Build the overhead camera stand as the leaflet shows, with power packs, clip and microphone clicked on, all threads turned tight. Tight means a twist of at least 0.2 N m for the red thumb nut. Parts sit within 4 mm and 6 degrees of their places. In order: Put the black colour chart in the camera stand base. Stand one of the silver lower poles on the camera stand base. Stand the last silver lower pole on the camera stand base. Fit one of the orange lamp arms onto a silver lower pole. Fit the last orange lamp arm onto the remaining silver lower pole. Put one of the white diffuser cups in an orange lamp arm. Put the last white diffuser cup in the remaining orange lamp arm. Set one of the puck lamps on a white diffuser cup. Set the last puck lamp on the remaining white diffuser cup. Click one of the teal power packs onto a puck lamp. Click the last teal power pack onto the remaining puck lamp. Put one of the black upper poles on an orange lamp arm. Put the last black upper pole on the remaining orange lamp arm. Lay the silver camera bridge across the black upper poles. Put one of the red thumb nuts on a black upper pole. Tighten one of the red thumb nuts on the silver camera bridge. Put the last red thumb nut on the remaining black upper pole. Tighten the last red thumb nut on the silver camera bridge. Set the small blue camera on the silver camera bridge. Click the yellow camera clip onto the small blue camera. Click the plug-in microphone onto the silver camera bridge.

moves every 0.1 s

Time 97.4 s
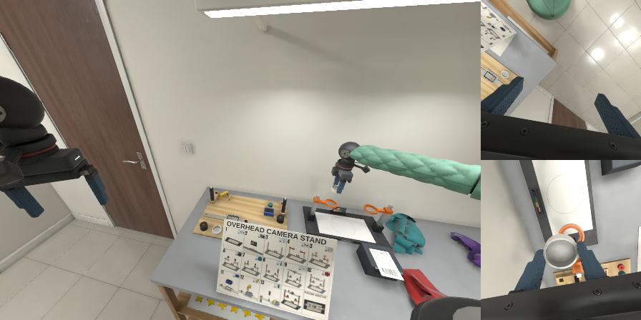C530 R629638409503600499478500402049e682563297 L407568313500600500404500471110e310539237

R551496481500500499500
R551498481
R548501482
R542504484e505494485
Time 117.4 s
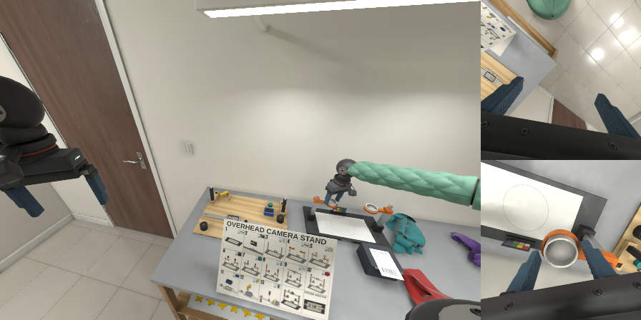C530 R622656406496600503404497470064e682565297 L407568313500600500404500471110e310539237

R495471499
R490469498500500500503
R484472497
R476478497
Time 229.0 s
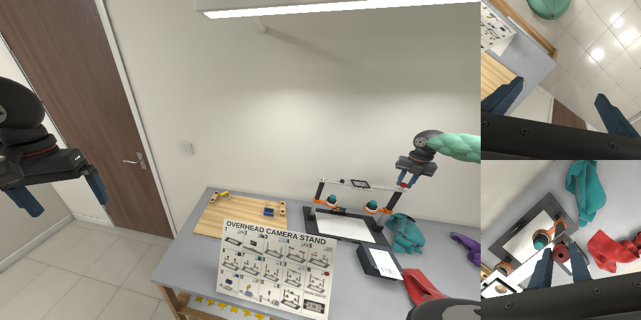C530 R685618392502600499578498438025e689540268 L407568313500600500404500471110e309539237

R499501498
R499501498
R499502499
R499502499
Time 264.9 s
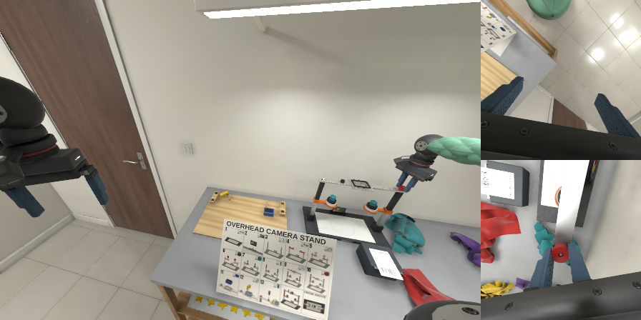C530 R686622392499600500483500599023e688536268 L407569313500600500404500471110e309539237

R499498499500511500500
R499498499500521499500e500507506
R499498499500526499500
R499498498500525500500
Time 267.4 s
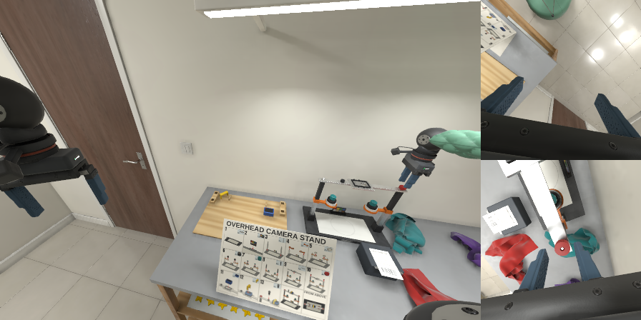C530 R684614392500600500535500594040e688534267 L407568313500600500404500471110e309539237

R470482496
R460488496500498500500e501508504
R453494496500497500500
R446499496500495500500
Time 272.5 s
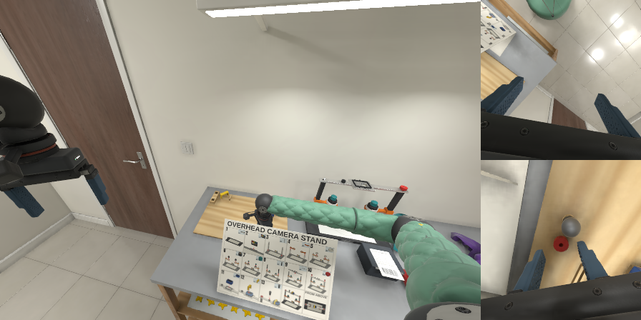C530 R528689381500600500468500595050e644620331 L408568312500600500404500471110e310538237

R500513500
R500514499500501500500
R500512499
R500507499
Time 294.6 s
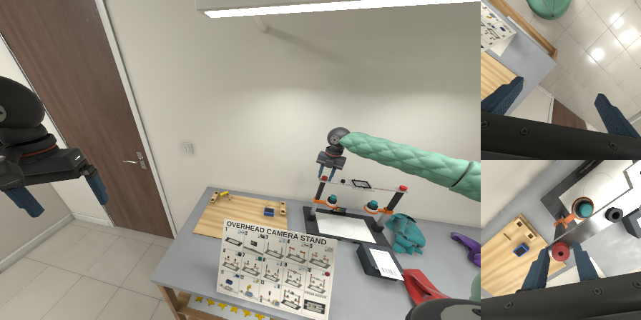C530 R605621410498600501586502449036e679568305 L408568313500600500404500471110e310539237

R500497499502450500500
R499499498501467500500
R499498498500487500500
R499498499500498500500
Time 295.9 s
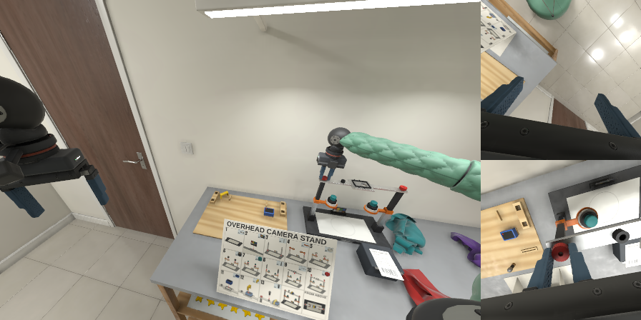C530 R605621410497600501594503466025e679568305 L408569313500600500404500471110e310539237

R500498498499555501500
R500498498499555501500
R499498498498554500500
R499498498498554500500
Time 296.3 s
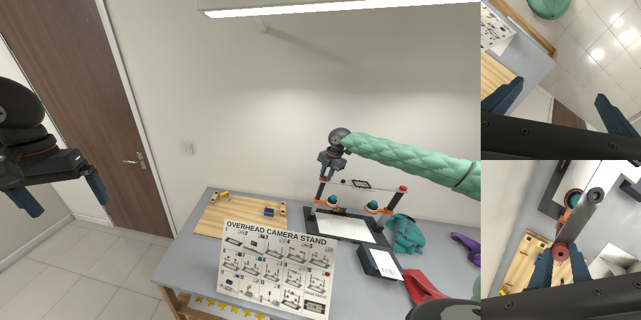C530 R605621410497600501541502409025e679568305 L408569313500600500404500471110e310539237

R499498499498555501500
R499498498498555501500
R499498498498554501500e497504506
R499498498498555501500
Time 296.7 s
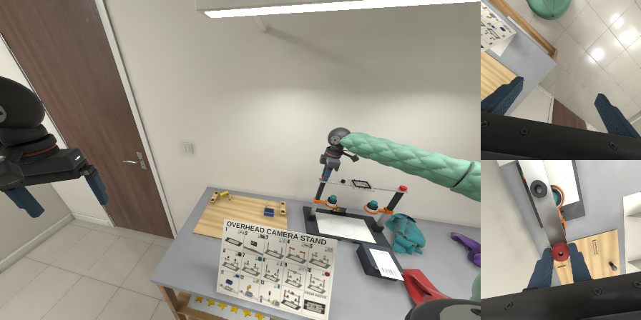C530 R605621410497600501463500407025e679568305 L408568313500600500404500471110e310539237

R499498498498554501500
R499498498498555501500
R499498498499554501500
R499498498499554501500
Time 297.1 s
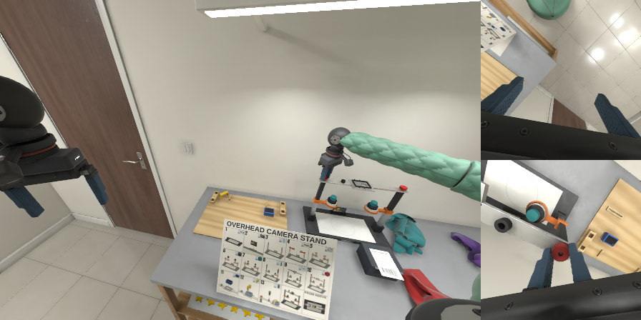C530 R605621410498600501408498461025e679568305 L408568313500600500404500471110e310538237

R499498498499554502500
R499498499499554502500e497502506
R499498499498554501500
R499498499499554501500
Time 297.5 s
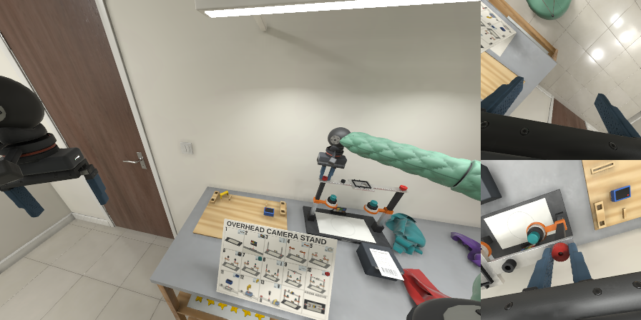C530 R605621410498600501408498538025e679568305 L407568313500600500404500471110e310538237

R499498498499554501500
R499498498499554501500
R499498498499555501500
R499498499499554501500
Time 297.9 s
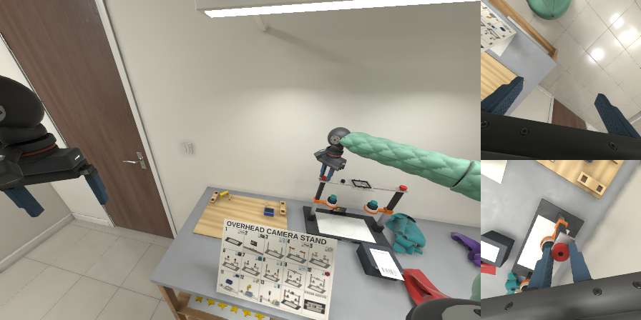C530 R605621410498600501453498588025e679568305 L408568313500600500404500471110e310538237

R499498499499555501500
R499498499499555501500
R499498498499552501500
R499498498500533500500
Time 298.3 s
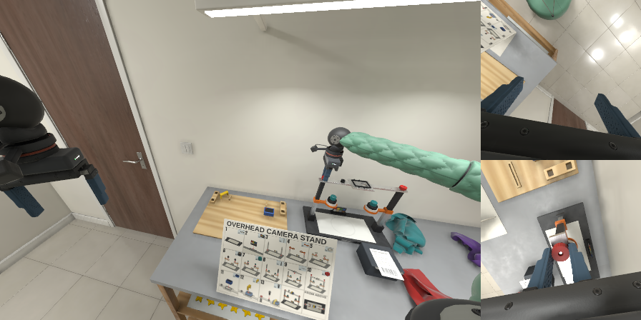C530 R605621410497600500538501592025e679569305 L407568313500600500404500471110e310538237

R499498498500512500500
R499498499
hold
R499498499501500500511
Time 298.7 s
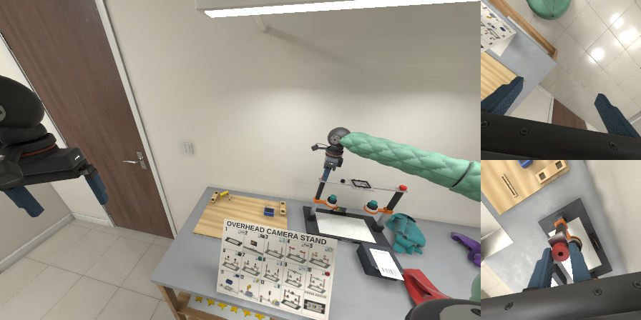C530 R605621410498600500548501588025e678569305 L408568313500600500404500471110e310538237

hold
hold
hold
R499498498500496500500
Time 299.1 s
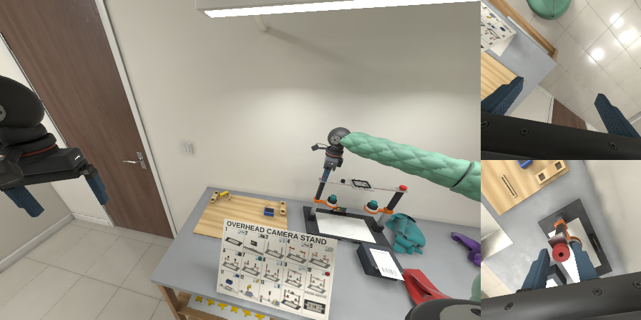C530 R605621410498600501548500588036e679569305 L408568313500600500404500471110e310538237

R499498498500478500500
R500499498501459500500e497501506
R500499498502449500500
R500497499502445500500
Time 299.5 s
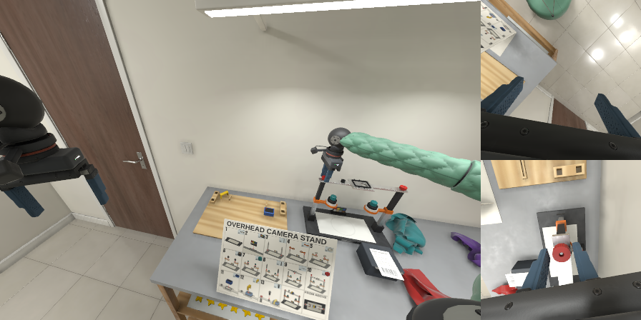C530 R605621410497600501500499600036e679568304 L408568313500600500404500471110e310538237

R499498498502446499500
R499498499502446499500
R499498499501446500500
R499498498501447500500
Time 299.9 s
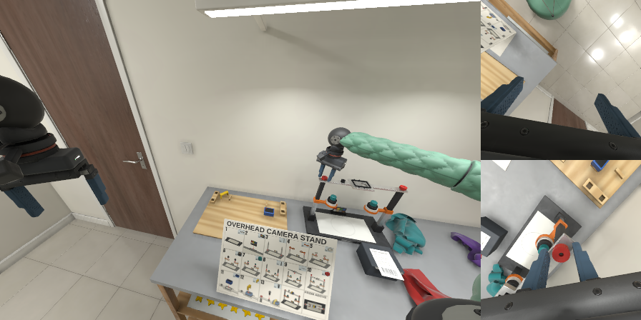C530 R605621410497600501429497571036e679568305 L408568313500600500404500471110e310538237

R499498498502446499500
R500498498502446499500
R500498498501446499500
R499498499501446500500
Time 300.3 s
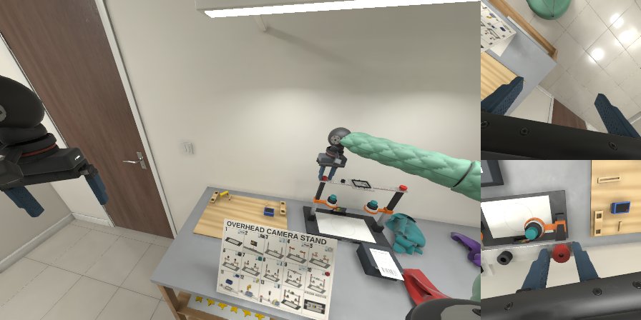C530 R605621410497600501400497499036e679568305 L408568313500600500404500471110e310538237

R499498499501446500500
R499498499502446499500e497502506
R499498498502445499500
R500498498502445500500
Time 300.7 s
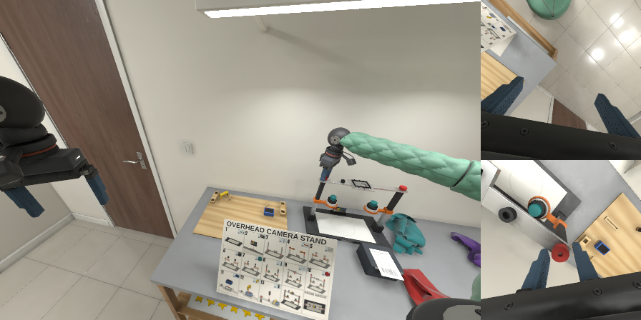C530 R605621410497600501431499428036e679568305 L408568313500600500404500471110e310539237

R500499498501447500500
R500498498501447499500
R499498499502446499500
R499498499502446500500
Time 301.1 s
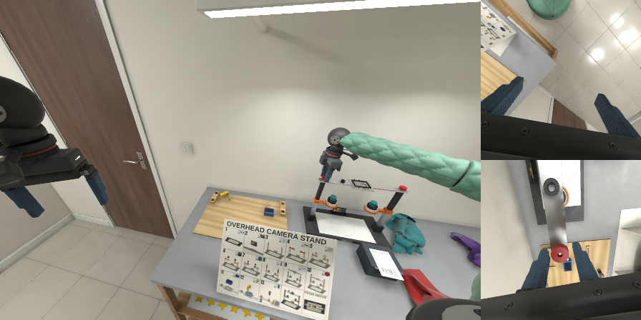C530 R605621410498600500501500400036e679569305 L408568313500600500404500471110e310539237

R499498498502446500500
R499498498502445499500
R500498498502446499500
R499498499501446500500
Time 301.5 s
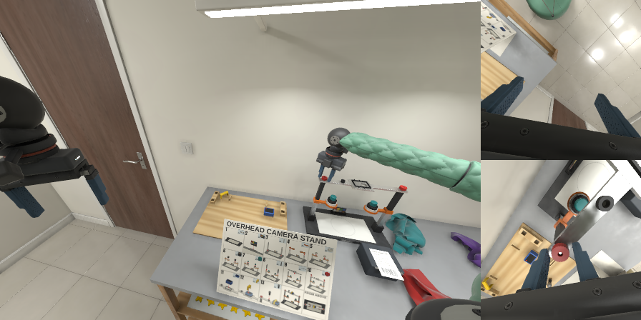C530 R605621410498600501572502430036e679569305 L408569313500600500404500471110e310539237

R499498499501446500500
R499498499502450499500e497502506
R500498498502469499500
R500497498501488500500
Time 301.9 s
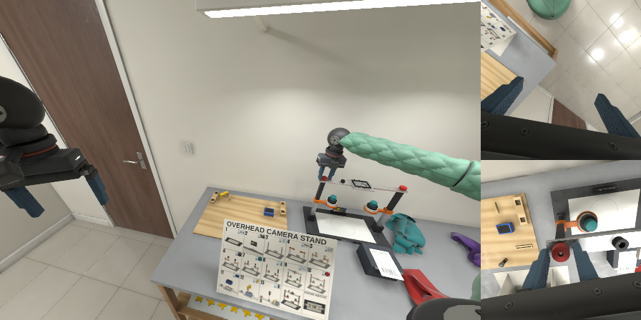C530 R605621410498600501599502490036e679568305 L408569313500600500404500471110e310539237

R499498498
R499498499500500500464
hold
hold
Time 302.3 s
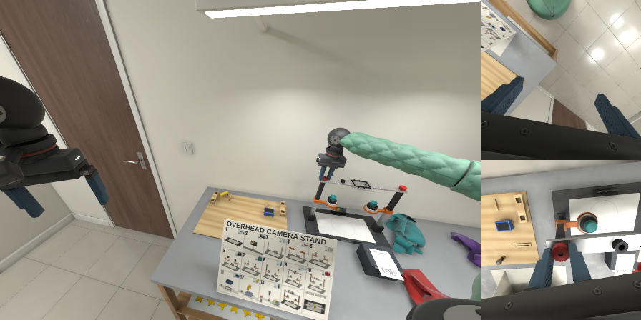C530 R605621410498600501600502492024e679568305 L408569313500600500404500471110e310539237

hold
hold
hold
R499498498500522500500
R499498498499544500500
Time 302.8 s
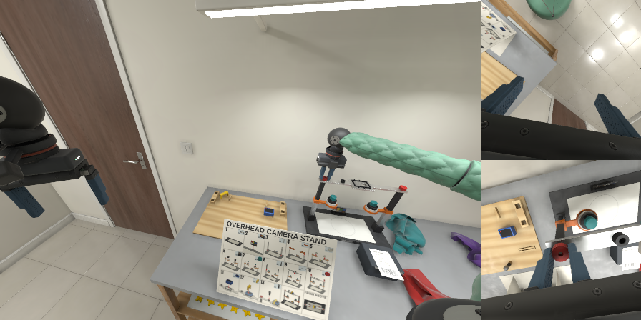C530 R605621410498600501595502470023e679568305 L408569313500600500404500471110e310539237

R500498498499553501500
R500499498499553501500
R499499498499553501500
R499498498498553500500
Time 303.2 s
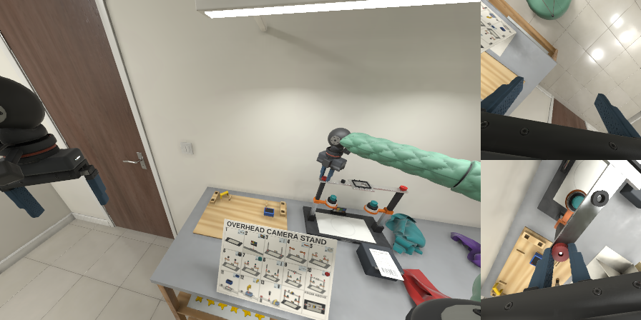C530 R605621410498600501547502412023e679568305 L408569313500600500404500471110e310539237

R499498499498554500500
R499499499499554500500
R500499498499554501500
R500499498499554501500
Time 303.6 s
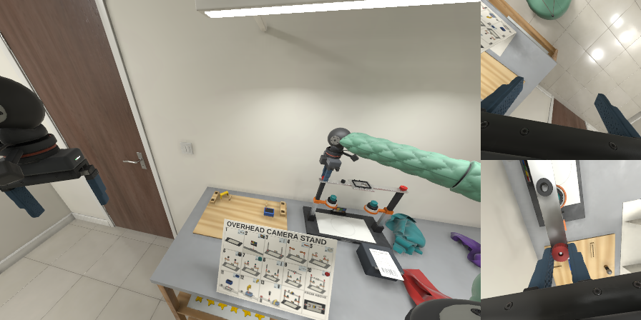C530 R605621410497600501471500404023e679569305 L408569313500600500404500471110e310539237

R500499498499554500500e497503506
R499499498498554500500
R499498499498555501500
R499499499498554501500
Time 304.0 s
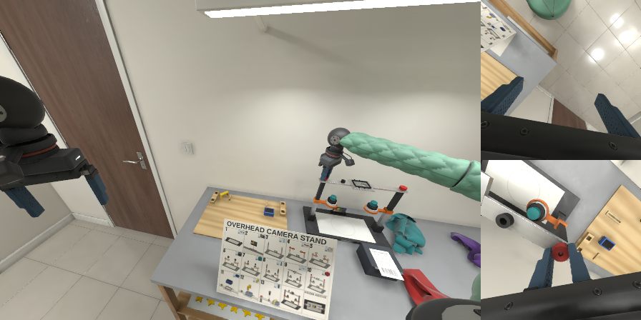C530 R605621410498600501411498454023e679568305 L408568313500600500404500471110e310539237

R499499498499554501500
R499499498499554501500
R499498498499554501500
R499499498498554501500
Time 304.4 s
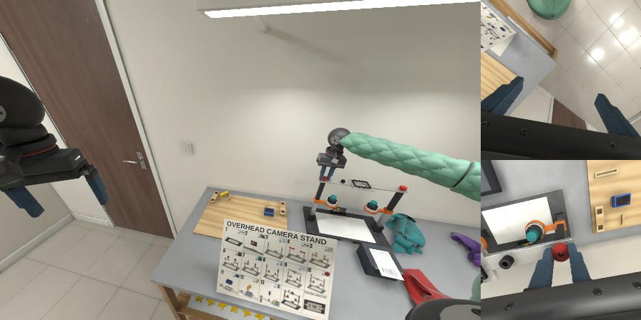C530 R605621410497600501405497530023e679569305 L408568313500600500404500471110e310539237

R499499499498555501500
R499499499499555501500e497502506
R499499498499555500500
R499498498499554500500
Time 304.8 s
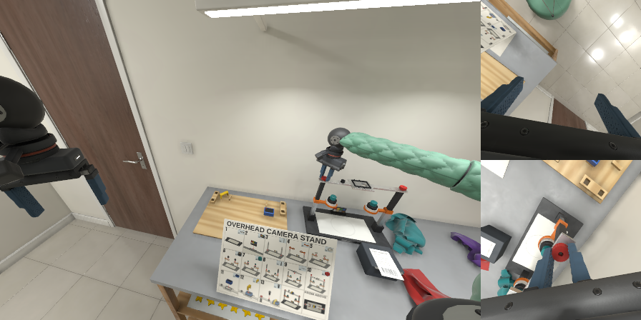C530 R605621410498600501454498589023e679568305 L408568313500600500404500471110e310539237

R499499498499554501500
R499499499499554501500
R499499499499555501500
R499499499499550501500
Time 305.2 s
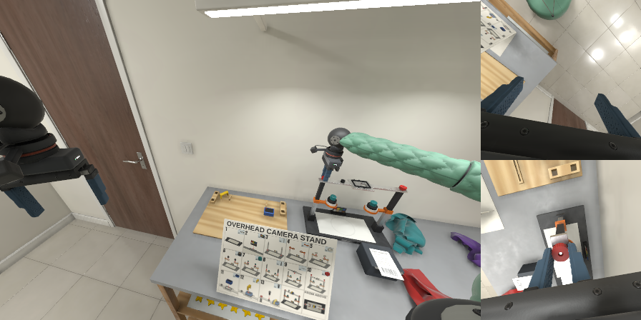C530 R605621410497600501520500598023e679569305 L408568313500600500404500471110e310539237

R499499498499533500500
hold
R499498498500502500500
hold
R500498499500500500513
